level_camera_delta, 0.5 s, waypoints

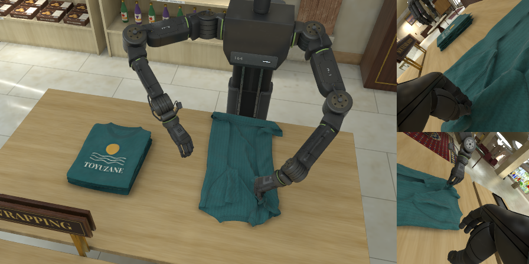R -42 1062 957, 0 100 0, 71 0 -70, 41, tips 13 12 104, 18 66 105, 3 66 105, -11 67 103, -23 69 92. L 262 1186 839, 0 100 0, 99 0 -14, 0, tips 12 -35 105, 18 -42 106, 2 -40 106, -11 -38 102, -24 -40 92. Base. Camera 2055, 1 71 70, 100 -1 0

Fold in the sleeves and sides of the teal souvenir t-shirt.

R500500501500501500499t500499500m500500500r500500500 L506492498500500500500t506464478i496523488m503511493r500500500l500500500 B501500500
